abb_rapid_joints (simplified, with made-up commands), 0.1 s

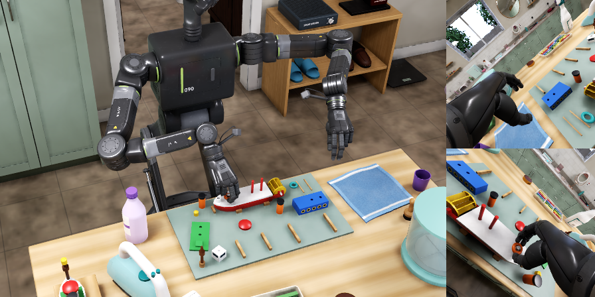R joints 69 29 -71 112 39 -87 65, 483 -46 65, -1 2 -100, 99 16 0, 23, tips 15 28 124, 24 66 125, 6 65 125, -10 43 56, -22 42 50. L joints 100 75 -93 112 70 -41 31, 529 303 182, 29 -13 -95, -91 27 -31, 65, tips 15 -7 125, 24 -86 126, 6 -87 125, -10 -40 66, -21 -39 60. Torso joints 280. Base. Camera 1788 -594 1429, -71 29 -64, 37 93 1
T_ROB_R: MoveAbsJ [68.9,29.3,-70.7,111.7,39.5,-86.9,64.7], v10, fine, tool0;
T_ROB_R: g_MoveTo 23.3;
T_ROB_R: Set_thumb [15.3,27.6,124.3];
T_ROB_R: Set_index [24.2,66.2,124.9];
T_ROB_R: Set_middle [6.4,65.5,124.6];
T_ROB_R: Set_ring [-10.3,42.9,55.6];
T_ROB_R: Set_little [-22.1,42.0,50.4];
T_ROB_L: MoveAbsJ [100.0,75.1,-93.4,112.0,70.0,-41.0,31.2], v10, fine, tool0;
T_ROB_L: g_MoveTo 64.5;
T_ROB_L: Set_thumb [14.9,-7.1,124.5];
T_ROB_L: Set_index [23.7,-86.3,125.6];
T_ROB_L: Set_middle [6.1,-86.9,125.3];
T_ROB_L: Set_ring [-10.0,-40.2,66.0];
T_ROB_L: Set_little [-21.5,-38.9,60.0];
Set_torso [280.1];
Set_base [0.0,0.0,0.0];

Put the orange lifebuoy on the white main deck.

T_ROB_R: MoveAbsJ [68.6,29.3,-70.9,111.6,39.1,-86.7,64.8], v50, fine, tool0;
T_ROB_R: g_MoveTo 8.9;
T_ROB_R: Set_thumb [15.9,38.0,121.8];
T_ROB_R: Set_index [22.5,60.6,123.2];
T_ROB_R: Set_middle [6.3,61.1,123.2];
T_ROB_R: Set_ring [-10.1,42.4,55.8];
T_ROB_R: Set_little [-21.4,41.2,51.1];
T_ROB_L: MoveAbsJ [97.0,68.1,-96.9,112.8,51.7,-43.1,54.1], v300, fine, tool0;
T_ROB_L: g_MoveTo 64.8;
T_ROB_L: Set_thumb [15.0,-6.8,124.5];
T_ROB_L: Set_index [23.7,-86.2,125.5];
T_ROB_L: Set_middle [6.1,-87.1,125.3];
T_ROB_L: Set_ring [-9.8,-40.2,66.6];
T_ROB_L: Set_little [-21.1,-39.7,59.5];
Set_torso [279.1];
Set_base [0.0,-0.1,0.0];
